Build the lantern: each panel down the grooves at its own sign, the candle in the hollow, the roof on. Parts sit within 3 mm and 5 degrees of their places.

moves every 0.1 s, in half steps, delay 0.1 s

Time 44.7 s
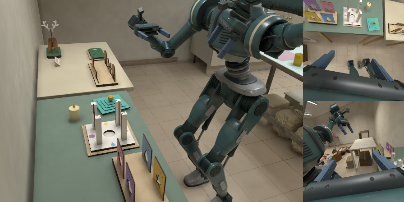C530 R512590548554507416416499446110e530631630 L560578481456590503488491599110e647535438

hold
E490500
E465500
E436500
E416500
E418500
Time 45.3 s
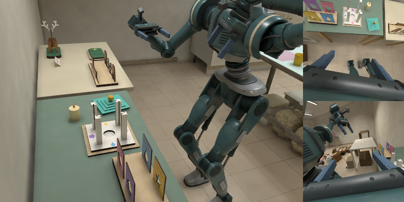C530 R512590548554507416416499446110e530631630 L560578481456590503488491599110e647535438

E442500
hold
hold
hold
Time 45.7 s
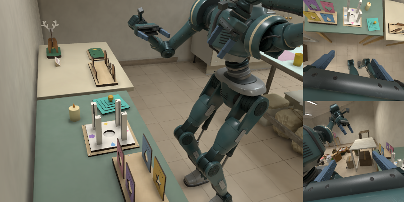C530 R512590548554507416416499446110e530631630 L560578481456590503488491599110e647535438

hold
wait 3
B502502501
B506507502
B512513503
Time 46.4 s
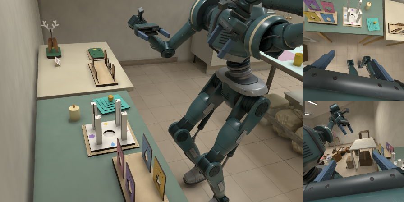C530 R512590548554507416416499446110e530631629 L560577481456590503488491599110e647535438

B517519504
B522523505
B526528506
B529531507
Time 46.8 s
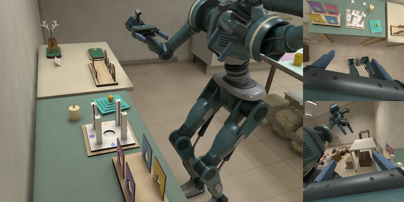C530 R509590538555507416416499445110e526631619 L558577471456590502486491599110e645535429

B531535508
B533536509
B535538509
B535538509
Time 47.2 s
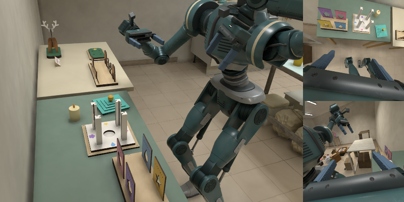C530 R504590517556507418418499443110e519631600 L554577452456590501484491598110e642535412

B534538509
B533537509
B532535508
B529531507
